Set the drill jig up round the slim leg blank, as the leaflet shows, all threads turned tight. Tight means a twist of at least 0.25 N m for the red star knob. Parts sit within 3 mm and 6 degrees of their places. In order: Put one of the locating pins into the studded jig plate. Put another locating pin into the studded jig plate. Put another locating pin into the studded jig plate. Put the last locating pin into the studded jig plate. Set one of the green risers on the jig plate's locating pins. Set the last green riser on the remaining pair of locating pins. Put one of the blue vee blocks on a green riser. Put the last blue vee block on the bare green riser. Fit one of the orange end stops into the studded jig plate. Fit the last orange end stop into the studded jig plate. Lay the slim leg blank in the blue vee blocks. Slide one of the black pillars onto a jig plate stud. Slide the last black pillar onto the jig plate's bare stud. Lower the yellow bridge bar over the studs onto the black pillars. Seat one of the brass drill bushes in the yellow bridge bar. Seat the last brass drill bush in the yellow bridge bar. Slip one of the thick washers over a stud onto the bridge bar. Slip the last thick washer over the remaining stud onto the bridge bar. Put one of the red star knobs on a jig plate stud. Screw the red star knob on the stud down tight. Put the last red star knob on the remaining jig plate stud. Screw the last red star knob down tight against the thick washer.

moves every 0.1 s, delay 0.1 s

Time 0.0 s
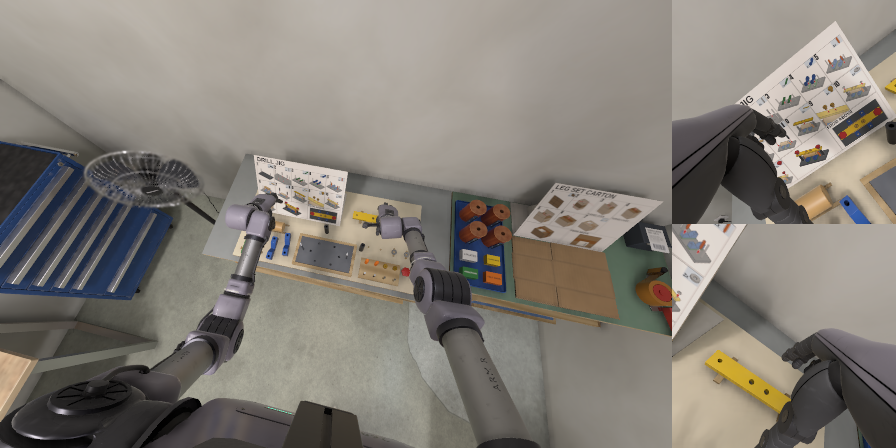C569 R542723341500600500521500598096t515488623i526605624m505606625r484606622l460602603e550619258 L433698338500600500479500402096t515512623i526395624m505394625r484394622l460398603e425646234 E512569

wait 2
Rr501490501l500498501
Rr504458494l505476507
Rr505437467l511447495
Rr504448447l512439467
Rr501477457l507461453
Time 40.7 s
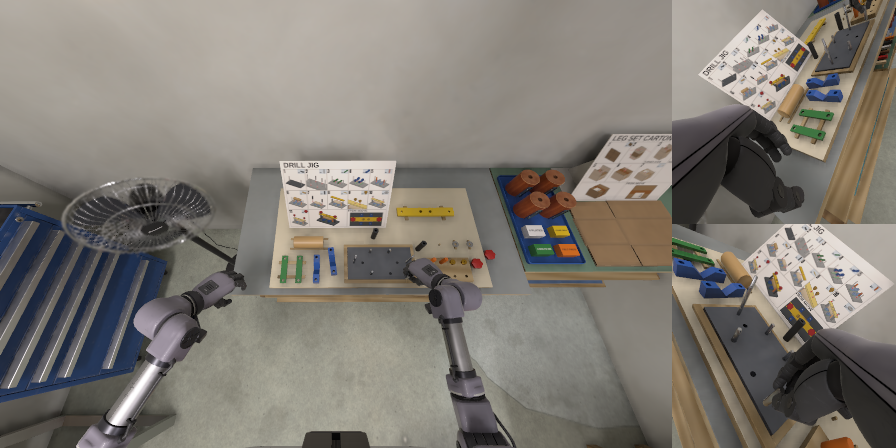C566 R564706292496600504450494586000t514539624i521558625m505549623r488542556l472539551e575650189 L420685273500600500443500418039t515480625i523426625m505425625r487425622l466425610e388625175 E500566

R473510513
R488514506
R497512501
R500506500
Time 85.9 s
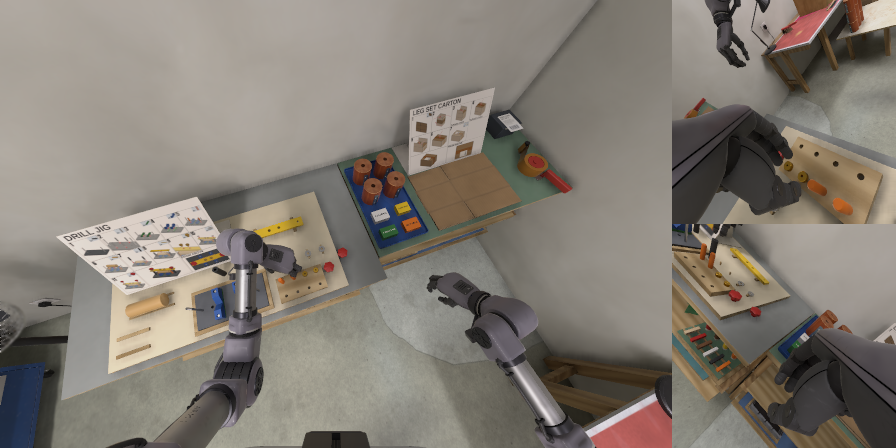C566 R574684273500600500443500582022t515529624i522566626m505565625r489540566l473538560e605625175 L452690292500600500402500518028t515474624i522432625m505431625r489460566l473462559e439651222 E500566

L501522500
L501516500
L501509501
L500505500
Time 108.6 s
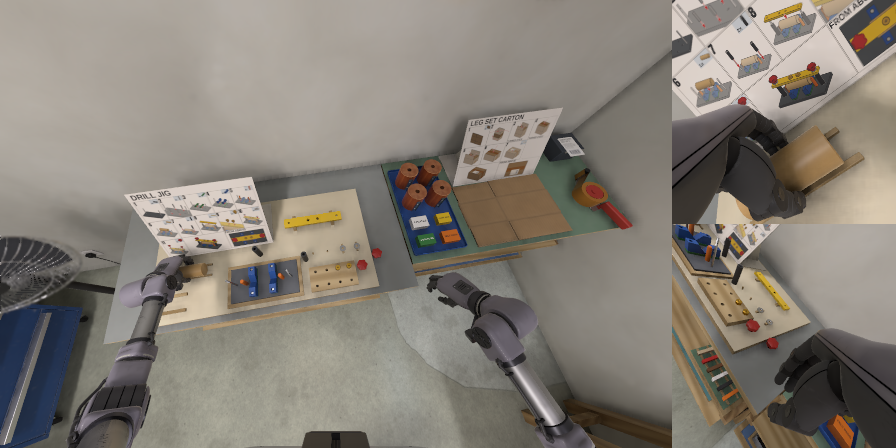C566 R577689270500600500442500582022t515529624i522566626m505565625r489540566l473538560e610629173 L353724295500600500518500402047t515486625i523423625m505423626r489460566l473462560e392640207 E500566

L500499500t501476495i499511498m500509497
L500499501t501479496r500500497
Lt502478496i499512498m500512497r500500497l500500498
Ll500500498
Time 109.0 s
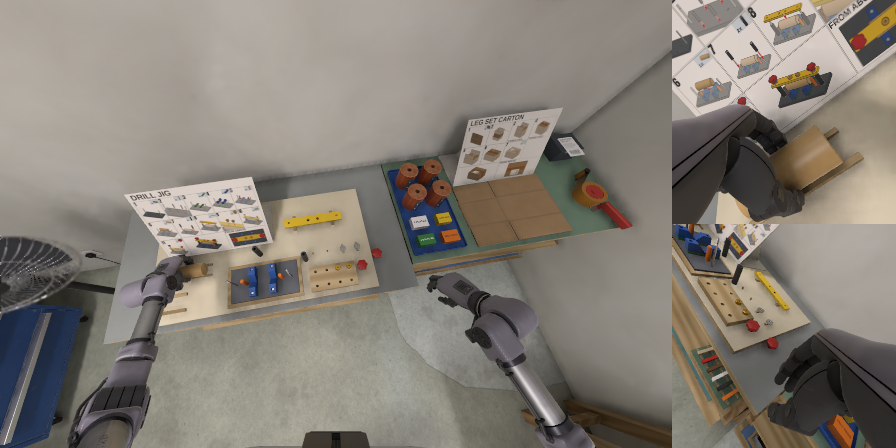C566 R578689270500600500442500582022t515529624i522566626m505565625r489540566l473538560e610629173 L353724295500600500518500402045t515483624i523424625m505423625r489460563l473462557e392640207 E500566

Lr500500497l500500498
Lm500511497r500499497l500500498
hold
L500494500r500499498l500499498
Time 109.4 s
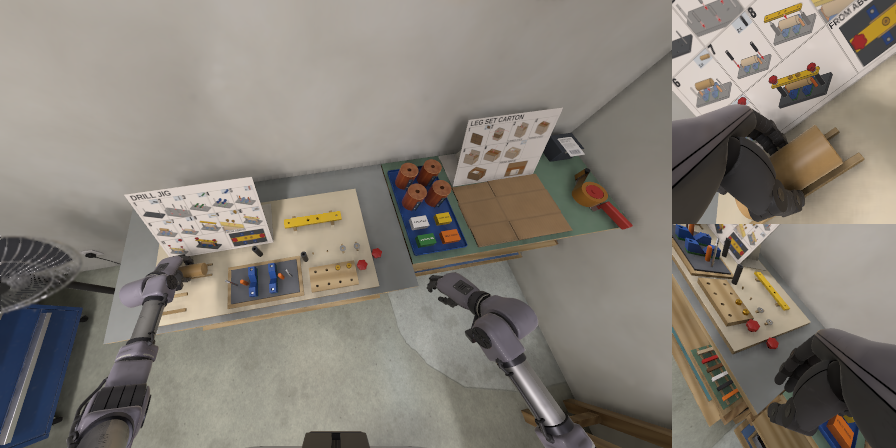C566 R578689270500600500442500582022t515529624i522566626m505565625r489540566l473538560e610629173 L353724295500600500518500402044t515483624i523424625m505424625r489460559l473462554e392640207 E500566

L501484500
L509477504r500499498l500499498
L524475510
L539478516
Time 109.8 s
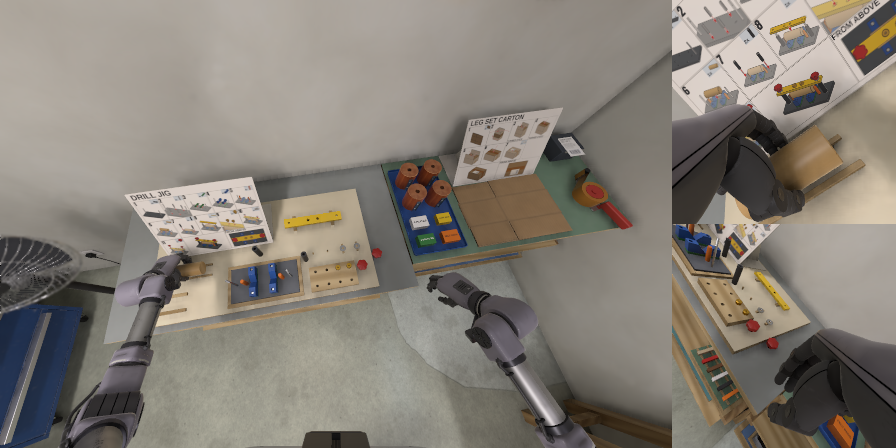C566 R577689270500600500442500582022t515529624i522566626m505565625r489540566l473538560e610629173 L354719296500600500518500402044t515483624i523424625m505424625r488459557l473461552e390639204 E500566

L547486518r500499499l500499499
L552491519
L552493518
L552492513
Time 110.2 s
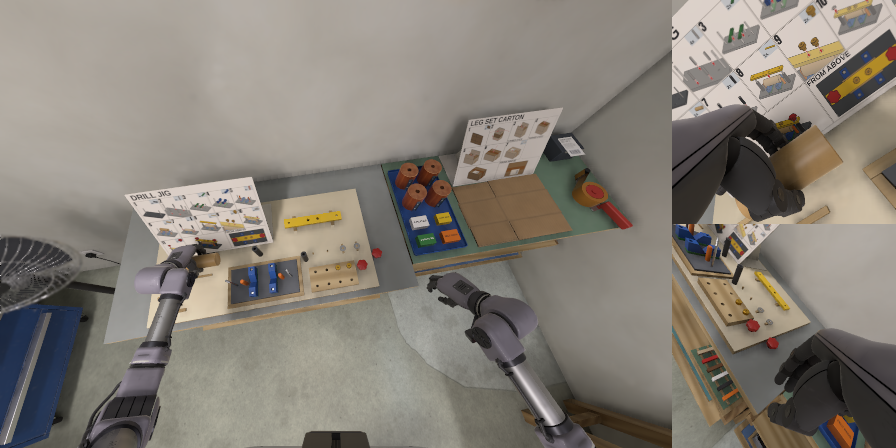C566 R577689270500600500442500582022t515529624i522566626m505565625r489540566l473538560e610629173 L373712303500600500518500402044t515483624i523424625m505424625r488457556l472461551e398645203 E500566

L554492506
L554492496
L552492487
L551492479
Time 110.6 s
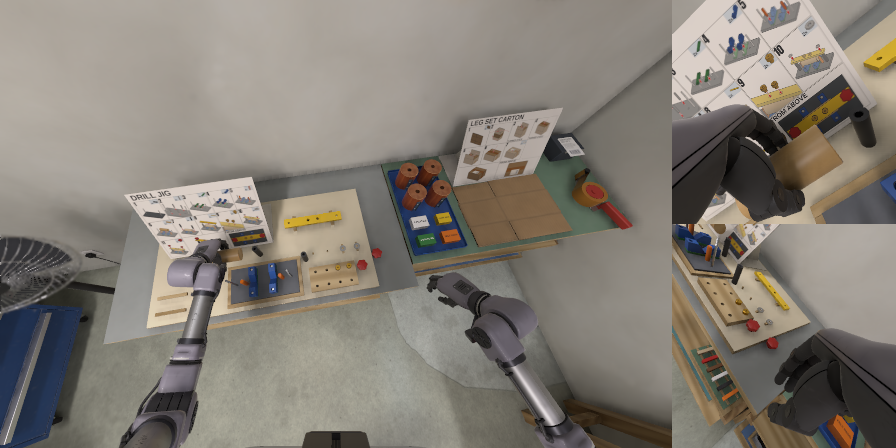C566 R578689270500600500442500582022t515529624i522566626m505565625r489540566l473538560e610629173 L398708305500600500518500402044t515483624i523424625m505424625r488457555l472460551e417653200 E500566

L548493474
L545493472
L544493471
L537495475
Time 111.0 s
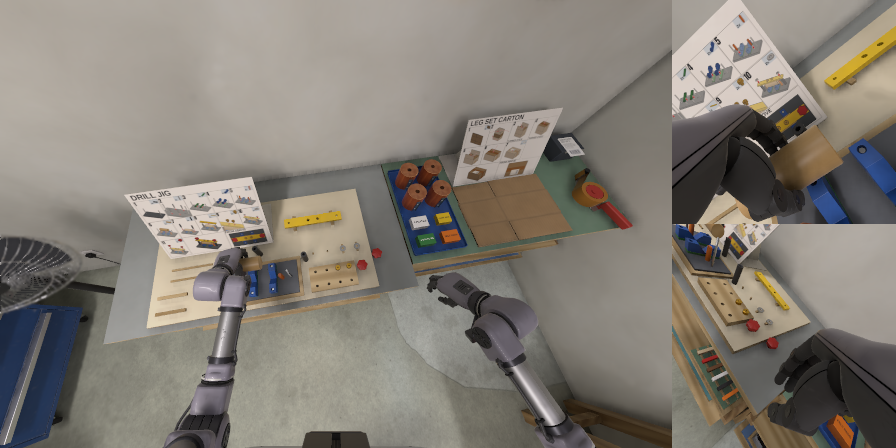C566 R577689270500600500442500582022t515529624i522566626m505565625r489540566l473538560e610629173 L416705296500600500518500402044t515483624i523424625m505424625r488457555l472460551e431656191 E500566

L526500482
L514503491
L506503497
L502503499
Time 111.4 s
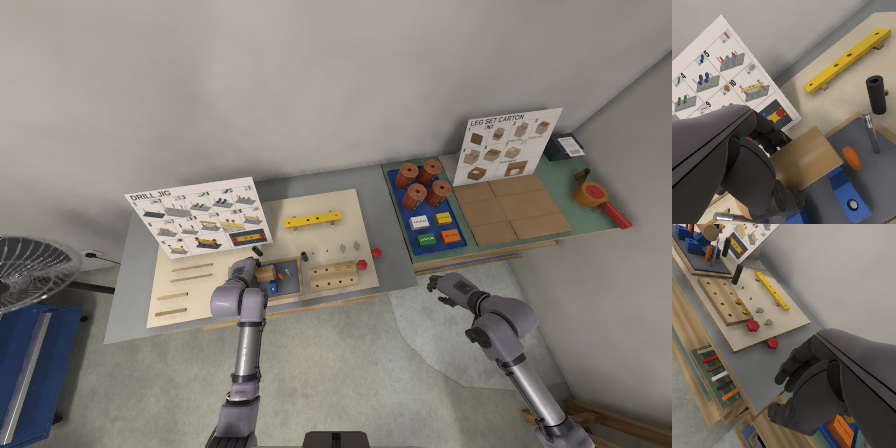C566 R577689270500600500442500582022t515529624i522566626m505565625r489540566l473538560e610629173 L428705287500600500518500402044t515483624i523424625m505424625r488457555l472460551e445655184 E500566

hold
hold
hold
L499500500
L499501500
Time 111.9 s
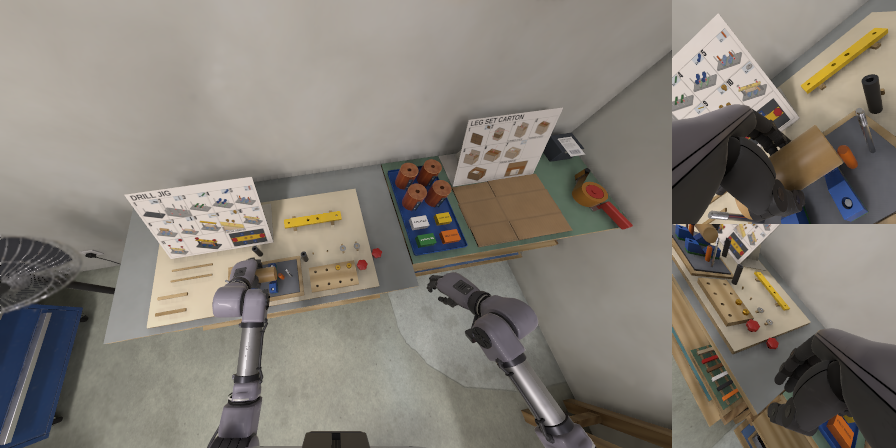C566 R577689270500600500442500582022t515529624i522566626m505565625r489540566l473538560e610629173 L428706287500600500518500402044t515483624i523424625m505424625r488457555l472460551e446655184 E500566

L499503499
L499505499t503477495l500499500
L500507500
L500508500
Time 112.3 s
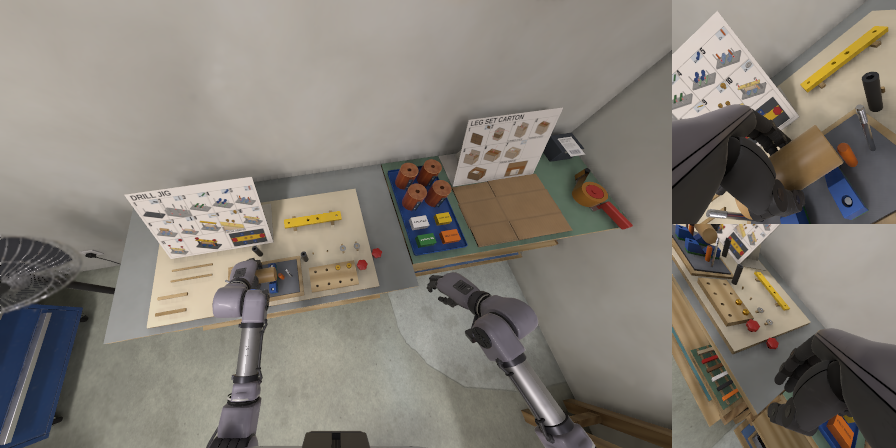C566 R577689270500600500442500582022t515529624i522566626m505565625r489540566l473538560e610629173 L428707287500600500518500402044t515483624i523424625m505424625r488457555l472460551e445655184 E500566

hold
hold
hold
L500505500
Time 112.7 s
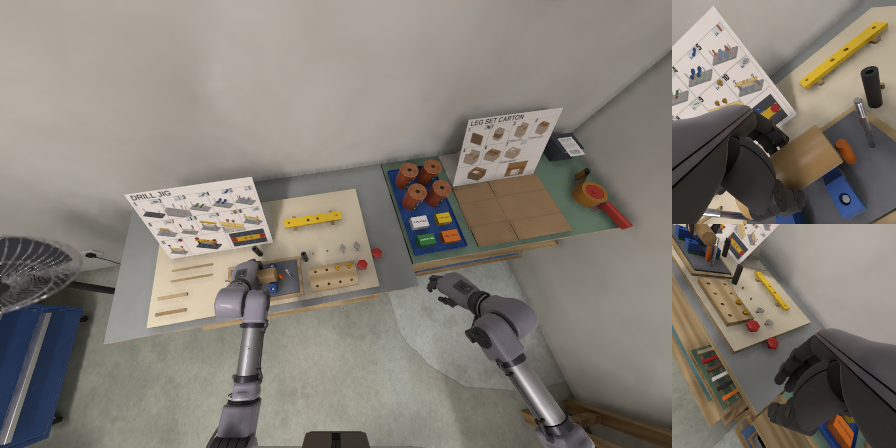C566 R577689270500600500442500582022t515529624i522566626m505565625r489540566l473538560e610629173 L428709287500600500518500402044t516483624i523424625m505424625r488457555l472459551e445655184 E500566

L500510500
L500512500
L500510501t502483497i499508499m500508498
Lt501494500i500503500m500503500
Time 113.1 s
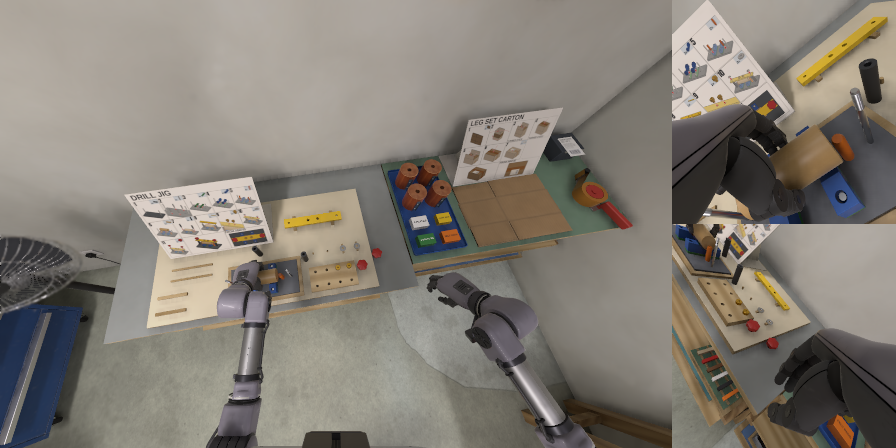C566 R577689270500600500442500582022t515529624i522566626m505565625r489540566l473538560e610629173 L428713287500600500518500402044t516483624i523424625m505424625r488457555l472459551e445655184 E500566

L500502500t500501500i500499500m500499500
hold
Li500499500m500499500
Lt500500499i500499500m500499500
Lt500502500i500497500m500497500
Lt500506500i501494500m500493500r500501503l500501502
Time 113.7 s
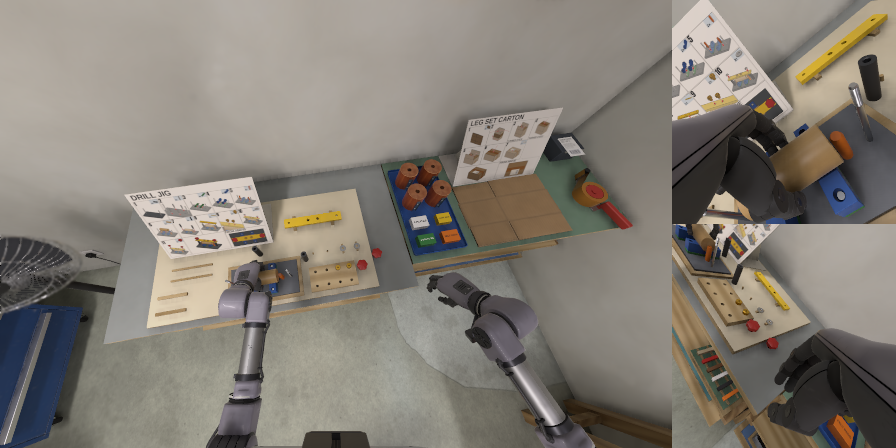C566 R577689270500600500442500582022t515529624i522566626m505565625r489540566l473538560e610629173 L428714287500600500518500402049t516486624i523422625m505422625r488457555l472459551e445655184 E500566

Lt499508500i501492500m500492500r500501505l501502505
Lt499505500r500501506l501503505
Lr500501506l500502506
Lr500501505
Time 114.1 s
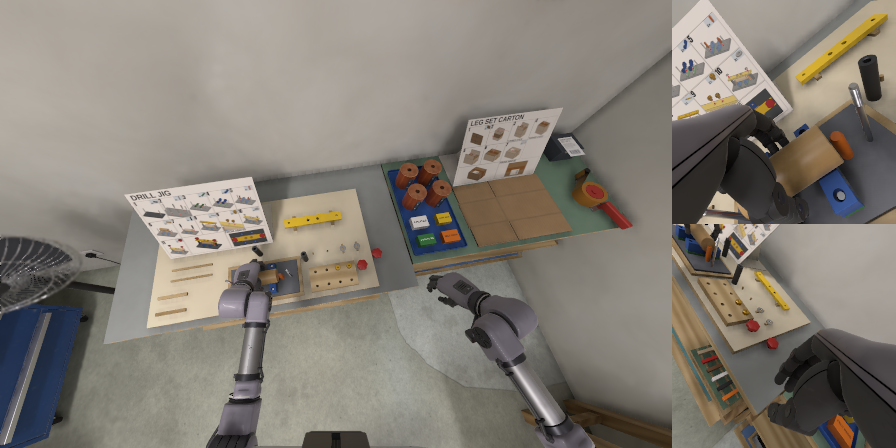C566 R577689270500600500442500582022t515529624i522566626m505565625r489540566l473538560e610629173 L428714287500600500518500402064t515493624i524414625m505414625r488459561l473462556e445655184 E500566

L500492500r500501504l500500503
L500481500t500498500i500501500
L502473501500501499500t500495500i500504500m500504500
L505472503500504499500t500491500i499508500m500507500
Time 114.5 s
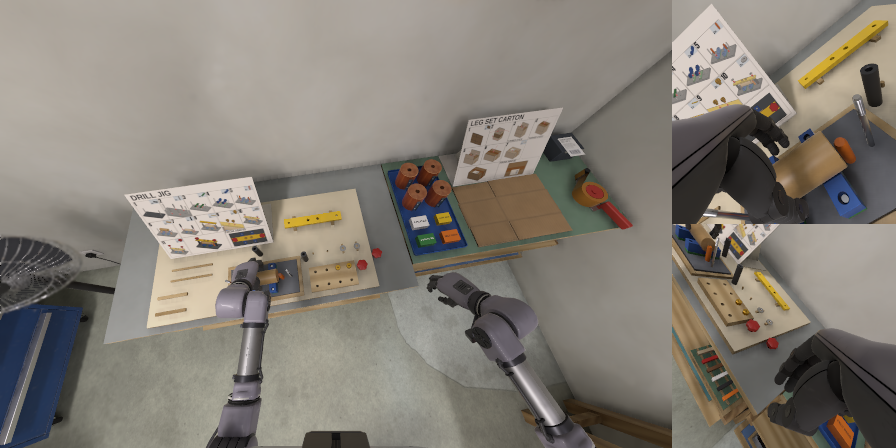C566 R577689270500600500442500582022t515529624i522566626m505565625r489540566l473538560e610629173 L428709287500600500518500402063t515492624i524414625m505414625r489460566l473463559e445655184 E500566

L509478506500510500500t500489500i499510500m500510500
L514487509500516500500t500494500i499507500
L518495510500519500500t501495500i500503500m500503499
L519498511500520500500t500501500m500501500
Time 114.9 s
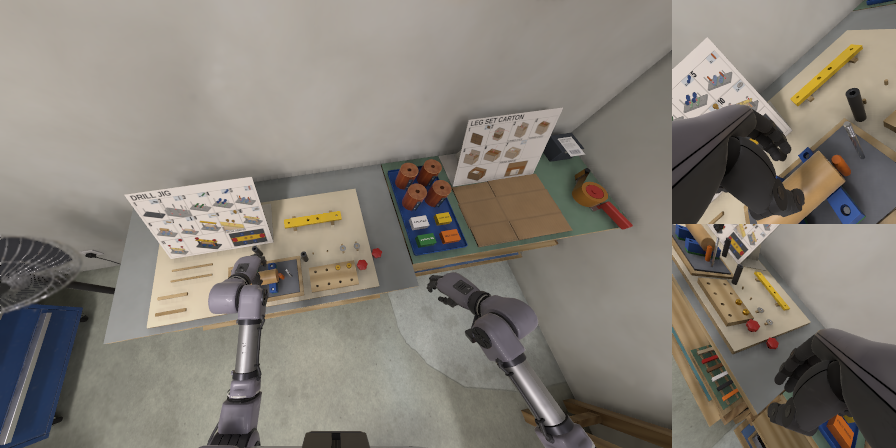C566 R577689270500600500442500582022t515529624i522566626m505565625r489540566l473538560e610629173 L433701290501600500501500400044t515482624i523424625m505424625r489460566l473463559e446655186 E500566

L519498511500520500500t500498500i500504500m500504500
L519498511500520500500i500501500m500501500
L519498510500520500500t501489499i500505500m500505499r500500498l500500499
L519498510500520499500t500499500i500501500m500502500r500500501l500500501
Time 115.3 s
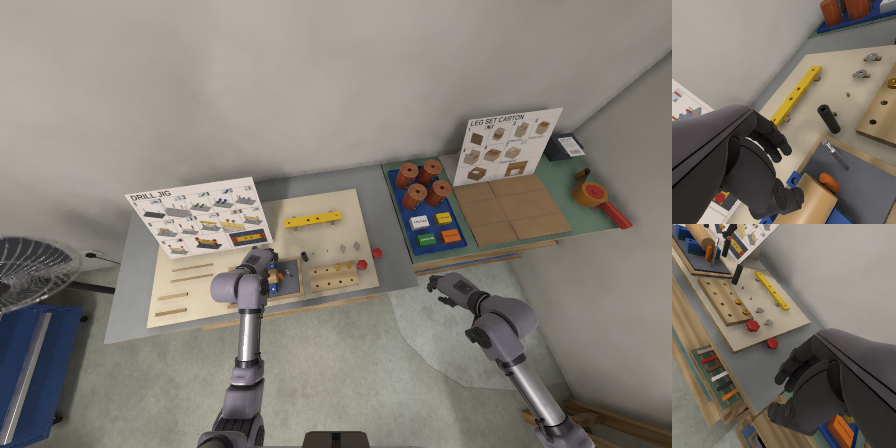C566 R577689270500600500442500582022t515529624i522566626m505565625r489540566l473538560e610629173 L441701294500600500472500404040t515481624i523426625m505426625r489460566l473463559e447656192 E500566

L518498511500520499500t500499500m500501500r500500501l500500501
L518498511500520500500l500500501
L519498511500520500500t500501500
L520498511500520499500
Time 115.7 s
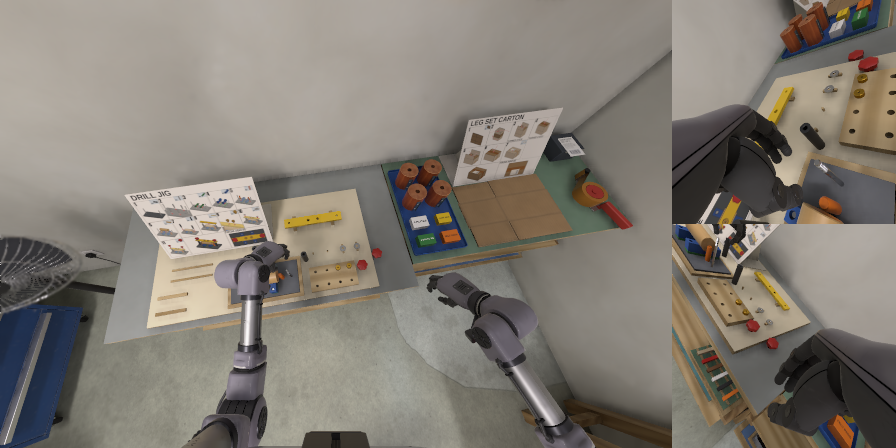C566 R577689270500600500442500582022t515529624i522566626m505565625r489540566l473538560e610629173 L449700299500600500445500417035t515478624i523427625m505428625r489460566l473463560e447657200 E500566

L519498511500520499500
L519498511500520500500
L519498512500520500500
L519498511500519500500
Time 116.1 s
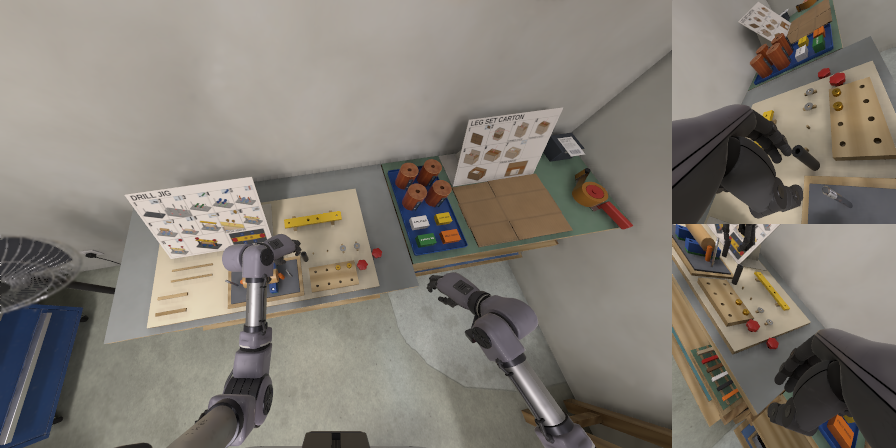C566 R578689270500600500442500582022t515529624i522566626m505565625r489540566l473538560e610629173 L458699304500600500421500439036t515479624i523427625m505427625r489460566l473463560e450656213 E500566

L518499510500520500500
L517500510500520500500
L513505508500515500500
L509512505500509500500
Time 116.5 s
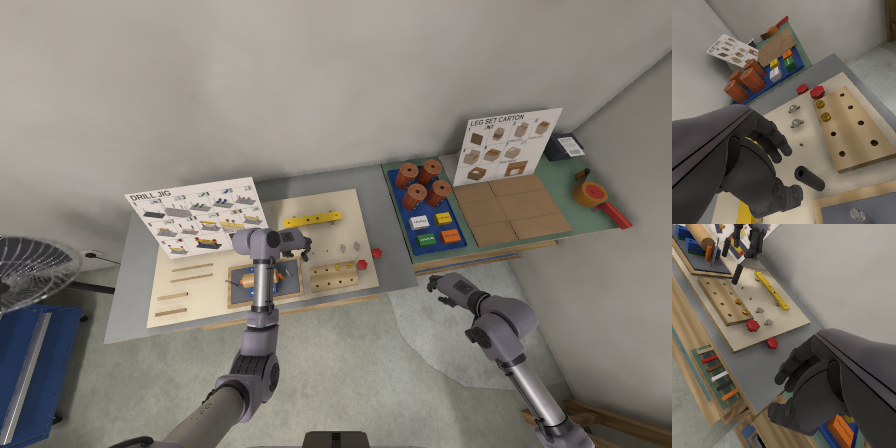C566 R577689270500600500442500582022t515529624i522566626m505565625r489540566l473538560e610629173 L464699308500600500408500461036t515479624i523427625m505427625r489460566l473463560e452654221 E500566

L505513502
L502507501
hold
hold
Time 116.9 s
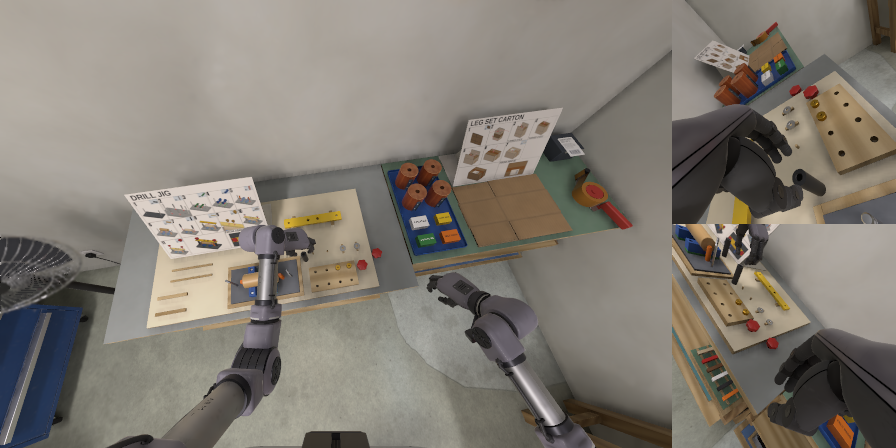C566 R577689270500600500442500582022t515529624i522566626m505565625r489540566l473538560e610629173 L466703309500600500406500465036t515479624i523427625m505427625r489460566l473463560e453653224 E500566

L500501499
L500506499
L501513500
L501519500
L501520500t500499500i500501500m500501500
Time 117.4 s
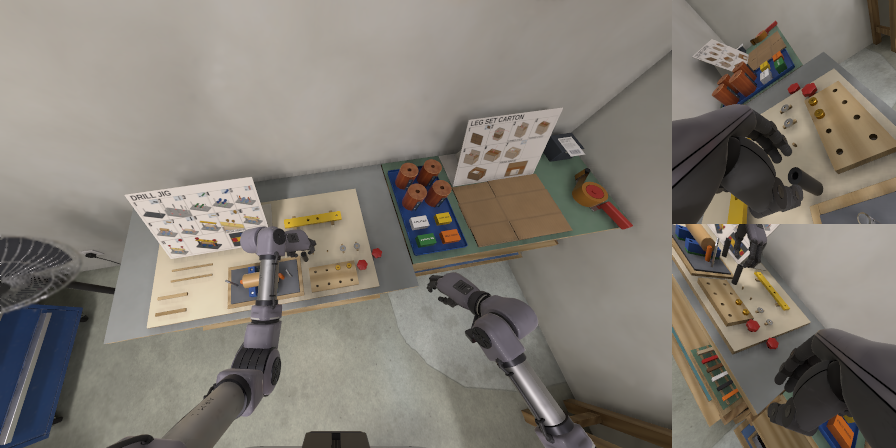C566 R578689270500600500442500582022t515529624i522566626m505565625r489540566l473538560e610629173 L466708309500600500406500465036t515479624i523427625m505427625r489460566l473463560e453653224 E500566

L500517500t500496500i500505500m500504500
L500514500
L500509500t500496500i500505500m500504500
Lt500497500i500505500m500504500
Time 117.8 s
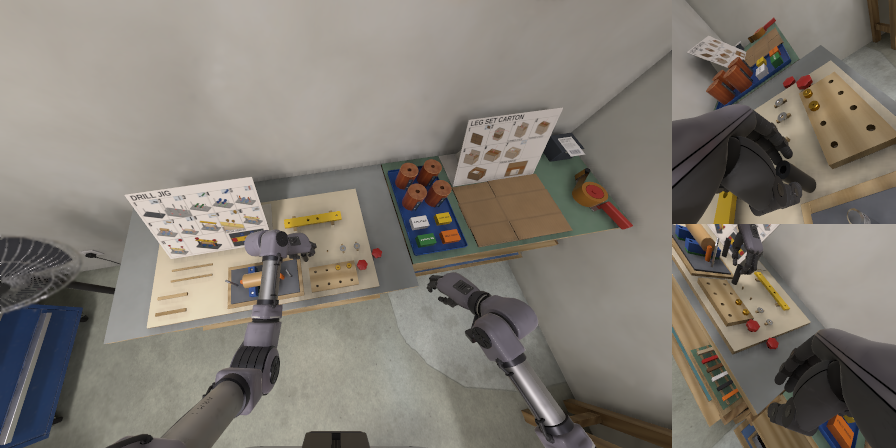C566 R577689270500600500442500582022t515529624i522566626m505565625r489540566l473538560e610629173 L467713309500600500406500465029t515475624i522432625m505431625r489460566l473463560e452653225 E500566

Lt500497500i500505500m500504500
Lt500497500i500505500m500504500
Lt500497500i500505500m500504500
Lt500497500i500505500m500504500
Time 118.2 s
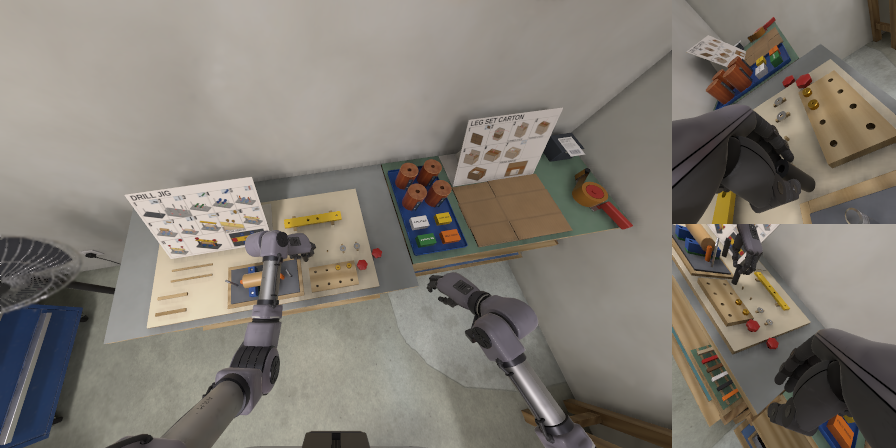C566 R577689270500600500442500582022t515529624i522566626m505565625r489540566l473538560e610629173 L467714309500600500406500465020t515472624i522437625m505436625r489460566l473463560e452653225 E500566

Lt500497500i500505500m500504500
Lt500501500i500500499m500505500
Lt500497499i500502499m500501499l500500499
Lt501491498i500504499m500502499r500500498l500500498
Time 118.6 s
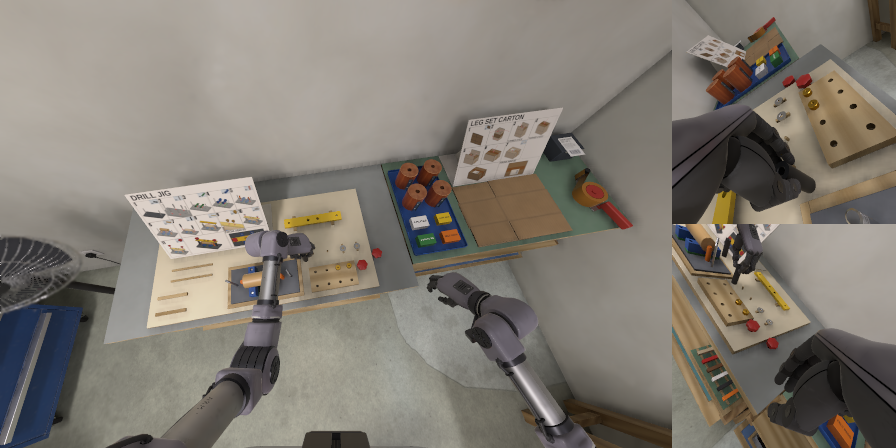C566 R577689270500600500442500582022t515529624i522566626m505565625r489540566l473538560e610629173 L467714309500600500406500465017t515472624i522440625m505440625r489460566l473463560e452653225 E500566

Lt501486497i499506499m500503498r500500497l500500497
Lt501490498i500505499
Lt501490498i499506498m500505498r500500497l500500497
L500493500r500500497
